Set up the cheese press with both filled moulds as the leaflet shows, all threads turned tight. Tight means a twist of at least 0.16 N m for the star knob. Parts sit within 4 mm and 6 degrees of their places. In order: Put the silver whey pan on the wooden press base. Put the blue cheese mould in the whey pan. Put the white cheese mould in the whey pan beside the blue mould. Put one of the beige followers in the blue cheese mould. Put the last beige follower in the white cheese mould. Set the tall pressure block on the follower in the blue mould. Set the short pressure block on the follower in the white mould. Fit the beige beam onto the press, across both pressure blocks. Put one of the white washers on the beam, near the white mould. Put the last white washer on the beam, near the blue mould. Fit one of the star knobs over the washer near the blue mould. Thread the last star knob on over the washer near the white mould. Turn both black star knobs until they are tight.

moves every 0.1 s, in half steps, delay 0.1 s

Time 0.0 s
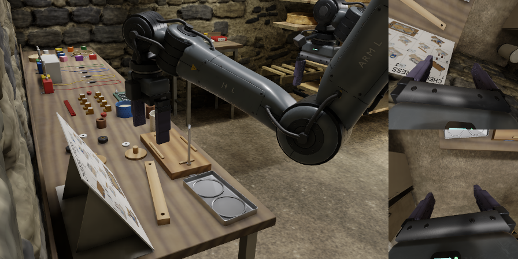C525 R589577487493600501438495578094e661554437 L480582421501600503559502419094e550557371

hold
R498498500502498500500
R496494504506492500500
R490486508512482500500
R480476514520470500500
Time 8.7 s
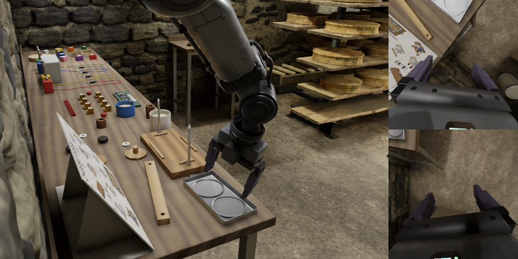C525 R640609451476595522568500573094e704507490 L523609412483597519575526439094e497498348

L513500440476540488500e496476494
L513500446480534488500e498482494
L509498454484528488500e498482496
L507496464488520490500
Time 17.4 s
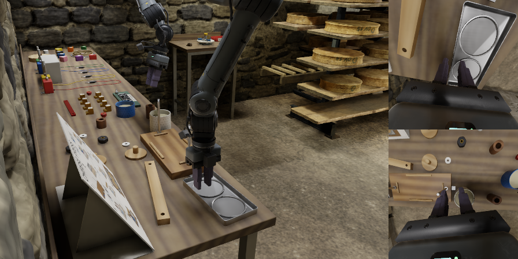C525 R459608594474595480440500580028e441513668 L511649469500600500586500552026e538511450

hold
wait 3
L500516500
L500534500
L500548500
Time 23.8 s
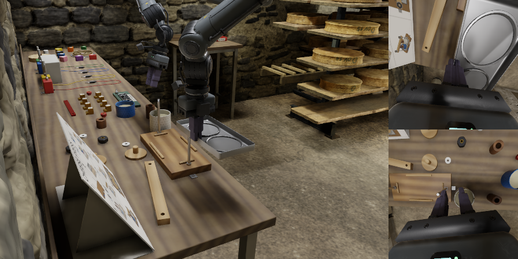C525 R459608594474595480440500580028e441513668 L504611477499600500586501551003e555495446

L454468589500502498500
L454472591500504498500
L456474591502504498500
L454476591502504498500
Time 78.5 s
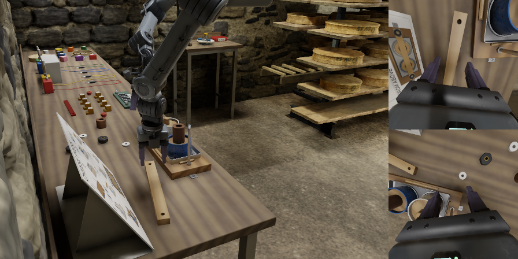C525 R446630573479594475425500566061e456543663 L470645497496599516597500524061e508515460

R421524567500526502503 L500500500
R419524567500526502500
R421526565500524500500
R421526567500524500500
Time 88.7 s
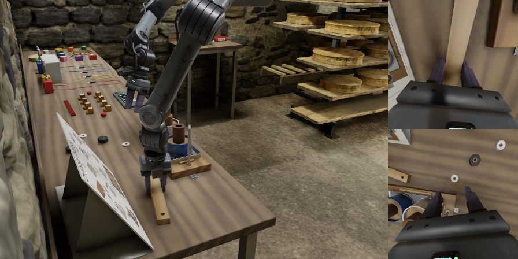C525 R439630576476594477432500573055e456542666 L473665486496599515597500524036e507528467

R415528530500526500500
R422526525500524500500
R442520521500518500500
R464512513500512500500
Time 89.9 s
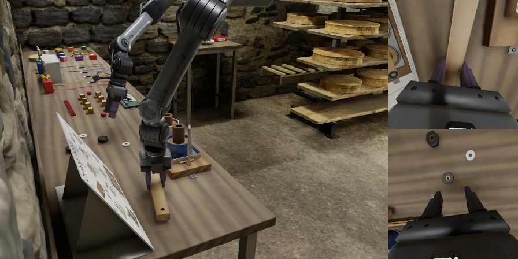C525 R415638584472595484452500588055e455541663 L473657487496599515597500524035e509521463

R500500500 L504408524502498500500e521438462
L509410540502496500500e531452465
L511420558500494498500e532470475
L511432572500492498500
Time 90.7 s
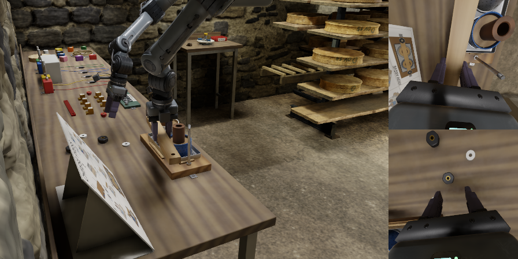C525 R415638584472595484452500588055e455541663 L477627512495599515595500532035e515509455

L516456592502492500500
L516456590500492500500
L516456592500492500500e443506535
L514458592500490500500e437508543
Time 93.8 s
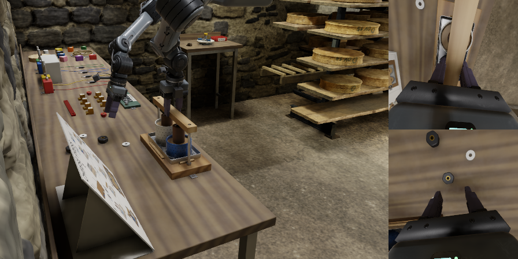C525 R415638584472595484452500588055e455541663 L484624551493599515590500544035e494521473

L500518500
L500510500
L500502500
hold
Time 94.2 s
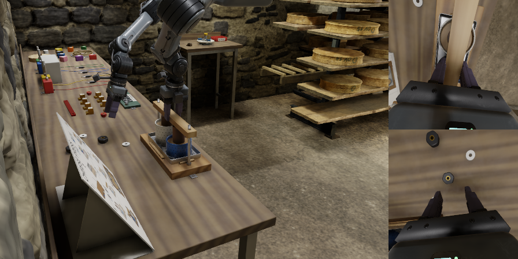C525 R415638584472595484452500588055e455541663 L484628551493599514590500544035e494523474

hold
L500500500500500498515
hold
hold
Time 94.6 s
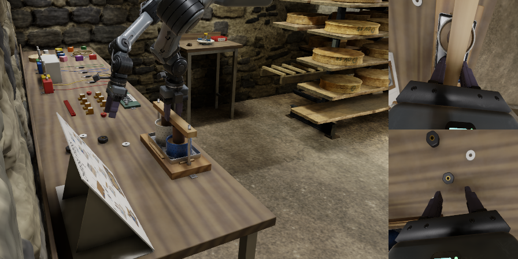C525 R415638584472595484452500588055e455541663 L484628551494599514590499544035e494523474

hold
hold
hold
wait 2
R510506492502496500500 L500482500
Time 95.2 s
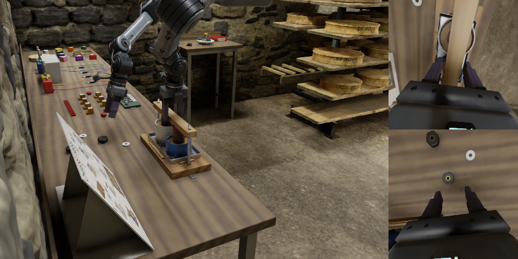C525 R415638584472595484452500588055e455541663 L484628551493599515590499544050e494523474

R522514480502488500500 L498464498500498500500
R537524461500480498500 L494452488500490502500
R549534451500474498500 L490448480502480502500
R555536447502472498500 L485466468502472502500
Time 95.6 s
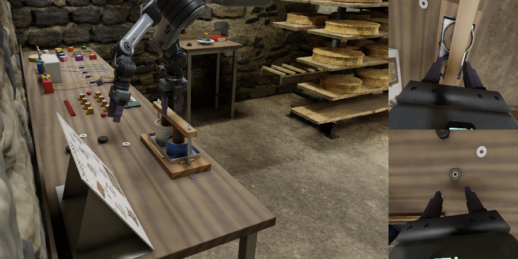C525 R421642578474595482443500582055e456543659 L483619550492599515587500549050e494519472

R555534449502472498500 L481490464504466502503
R543526461500478498500 L479500464504464502500
R528518475500486500500 L481502462502464502500
R512508488 L479502462502464504500e528490477
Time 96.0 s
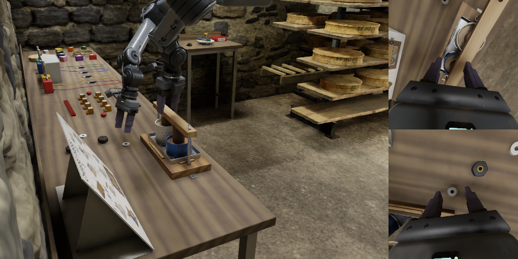C525 R431649569479595478428500570055e458545650 L479616542487598514571500570053e501516465

R504504498500498500500 L479500460504464504500
L477500460504464504500
L479502462502464504500
L481500462500464506503
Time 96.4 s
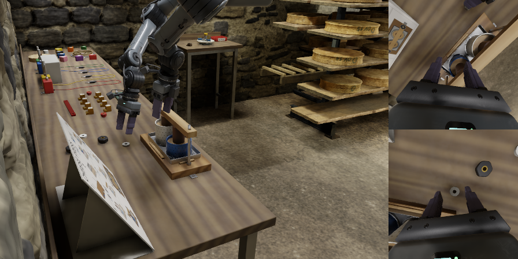C525 R432650568479595478427500569055e458546649 L474617533480597512549499587053e508514460

L479500460502464506500
L479500460502464504500
L479500460500464504504
L481502460500464504500
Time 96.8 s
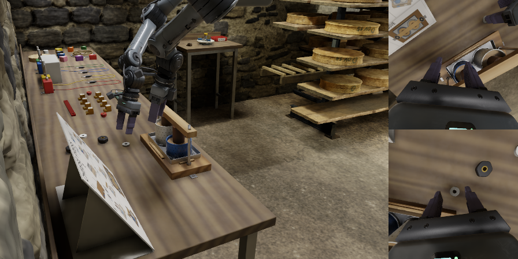C525 R432650568479595478427500569055e458546649 L469617523473596505519500598057e514513457

L481502460500464504500
L479500460500464506500
L481502460500464506500
L483508460500464504500
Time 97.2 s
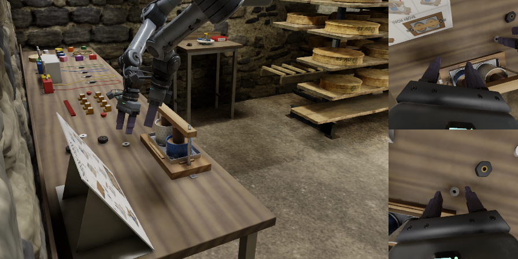C525 R432650568479595478427500569055e458546649 L465617515470595499494500600057e516513456

L483514464498468504500e496504502
L490526478498480502500e490508506
L496532492
L500522498
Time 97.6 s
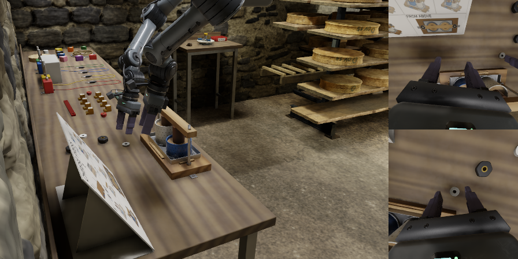C525 R432650568479595478427500569055e458546649 L462621509469595492475500597057e516515456

hold
L500500500
hold
R500502500
R500516498
R500532498
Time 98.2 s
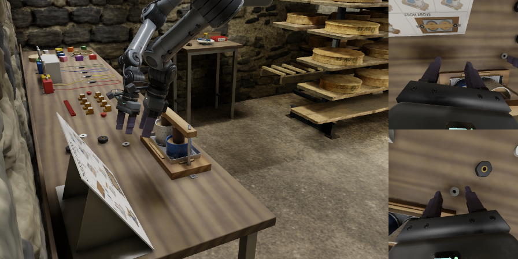C525 R432650568479595478427500569055e458546649 L462623508469595492475500597057e516516457

R502546498
R500554500
R500550502
R500536500
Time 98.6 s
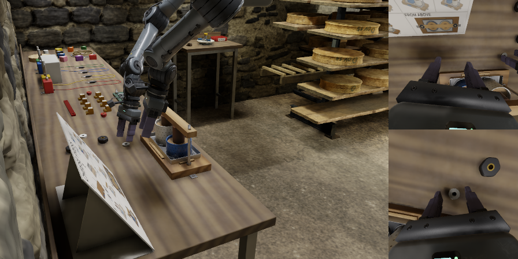C525 R432661568480595478427500569055e463550642 L462623508469595492475500597057e516516457

R500518500
R502506500
hold
R498500502500500500460
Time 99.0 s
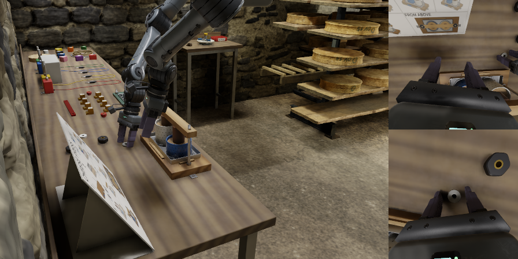C525 R432665568479595478427500569055e464551640 L462623508469595492475500597057e516516457

R498500500500500500460
R500500500500500500460
hold
hold
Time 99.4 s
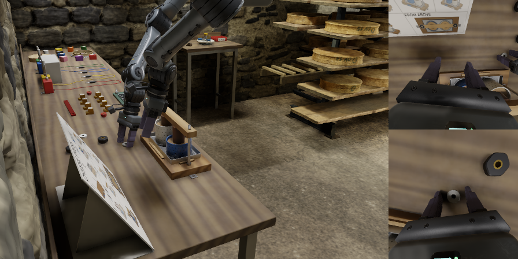C525 R432665568479595478427500568051e464551640 L462623508469595492475500597057e516516457

R500500500500500500460
R500500500500500500469
hold
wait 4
R500482500
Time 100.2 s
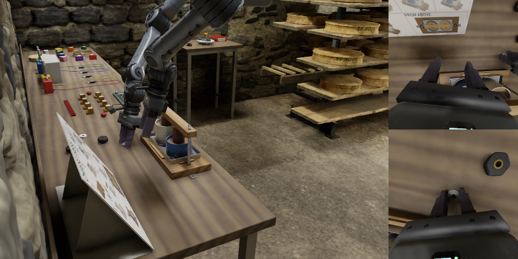C525 R432665568479595478427500568030e464551640 L462623508469595492475500597057e516516457

R500462500
R498438500
R500420500
R506406504500498500500
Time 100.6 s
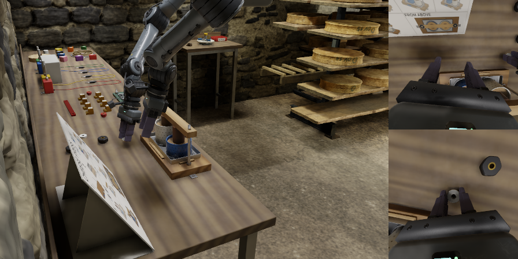C525 R433657568479595478427500568030e460548646 L462623508469595492475500597057e516516457

R518404510502496498500
R536410519502490498500
R550418525500486500500
R563426533500484500500
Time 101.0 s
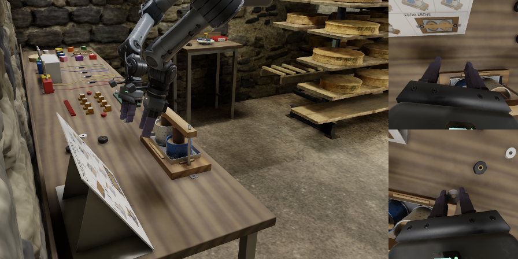C525 R437636570480595477424500565030e455542657 L462623508469595492475500597057e516516457

R567428535500482498500
R569432535500480498500
R573442539502480498500
R577458541502480500500
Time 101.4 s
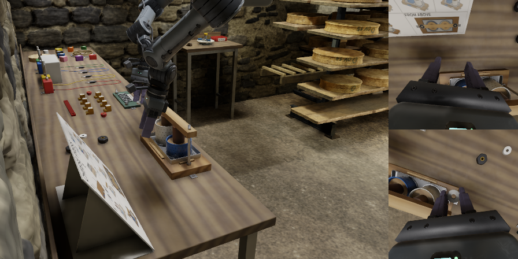C525 R453618579484595474415500553030e453536671 L462623508469595492475500597057e516516457

R577476539500478500500
R563492531500482498500
R540502521500490498500
R520504510
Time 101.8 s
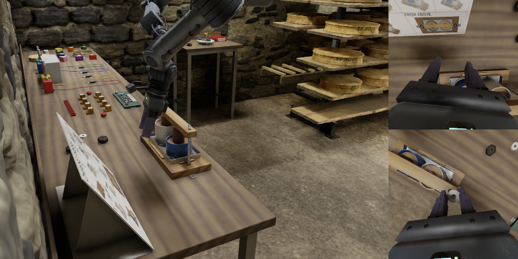C525 R467613586488595472409500541030e455536678 L462623509469595492475500597057e516516457

R506502504502498500500
hold
R500500498500500500500
hold
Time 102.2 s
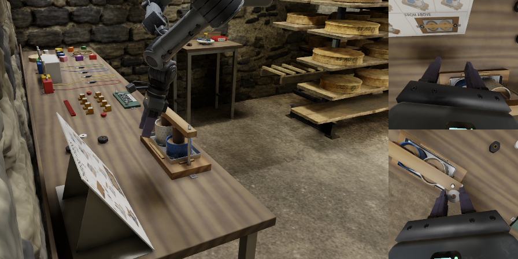C525 R469613587488596473408500540030e455536678 L462623508469595492475500597057e516516457

hold
hold
R496504490
R492510480
R490516476
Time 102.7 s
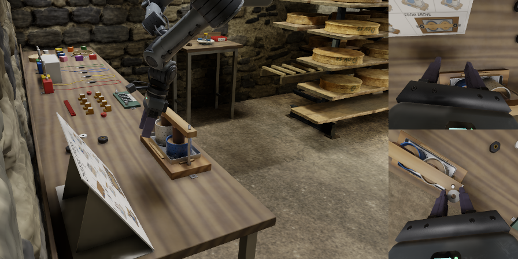C525 R469614586488595473408500540030e455536677 L462623509469595492475500597057e516516457

R492518480
R494522490
R498524496
R500524500
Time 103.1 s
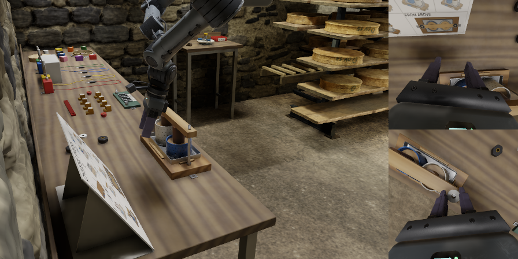C525 R466619582488596473408500540030e456539674 L462623508469595492475500597057e516516457

R500520500
R500512500
hold
R500500500
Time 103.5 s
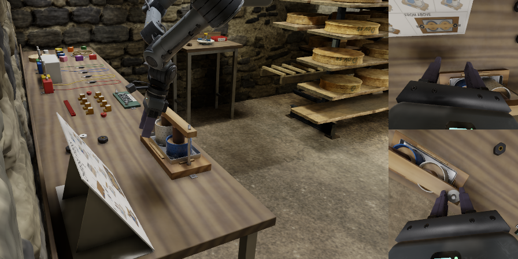C525 R467622582488595473408500540030e457539674 L462623509469595492475500597057e516516457

hold
R500500500500500500515
hold
hold
hold
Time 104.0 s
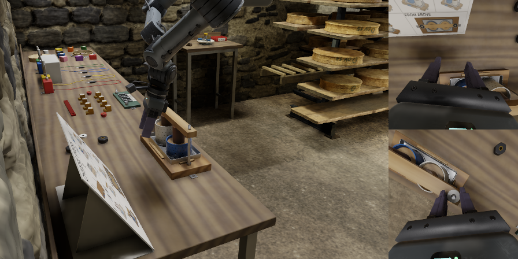C525 R467622582488595473408500540040e457539674 L462623508469595492475500597057e516516457

hold
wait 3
R500488500
R500472500
R500454500
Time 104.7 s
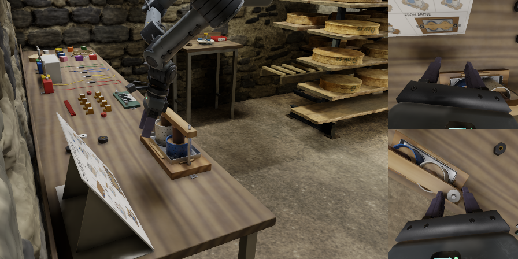C525 R467621582488595473408500540045e456539674 L462623508469595492475500597057e516516457

R500446500
R500452498
R500466500
R500482500
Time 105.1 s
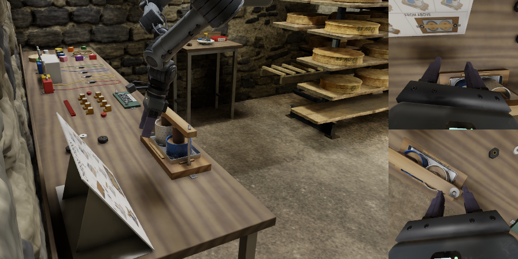C525 R467610582488595472408500540045e453535673 L462623508469595492475500597057e516516457

hold
hold
R500502500
hold
hold
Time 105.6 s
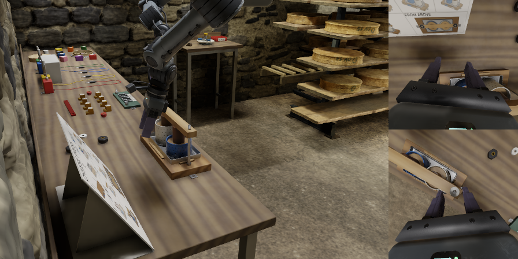C525 R467608582488595473408500540045e453535672 L462623508469595492475500597057e516516457

B500500503
B501501512
B501501524
B502501536
B503501547
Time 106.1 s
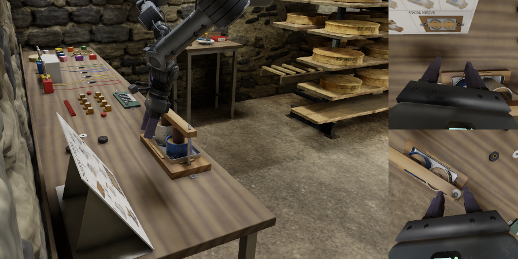C525 R467608579489595472407500536045e450535669 L465623505469595491472500596057e521516455

B503501557
B504502564
B504502570
B504502573
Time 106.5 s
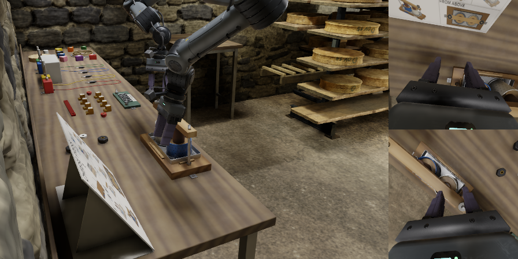C525 R469608565494595471402500520045e437535651 L480623492471595486456500590057e543516453

B504502574
B504502573
B504502570
B504502564
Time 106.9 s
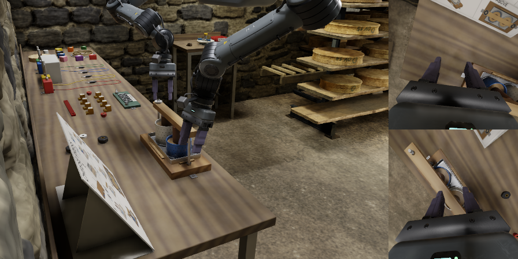C525 R476608548501595470400500497045e425535624 L503623479475595479437500577057e574516455

B504502557
B503502548
B502501538
B501500526
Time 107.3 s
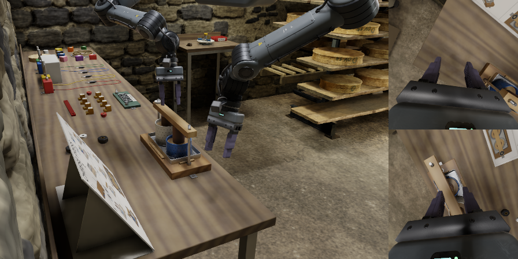C525 R484608535506595471402500479045e420535600 L523623472479595475424500565057e597516462

B501500513
hold
hold
hold
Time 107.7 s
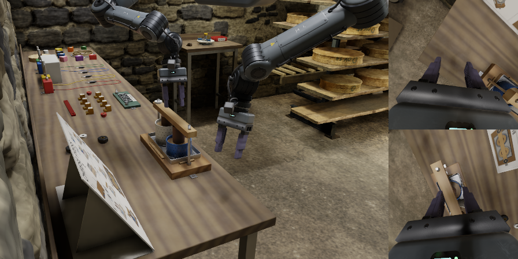C525 R486608532508595471403500474045e420535594 L529623471481595474420500561057e603516464

hold
hold
R486506506500506500500
R470512515500512500500
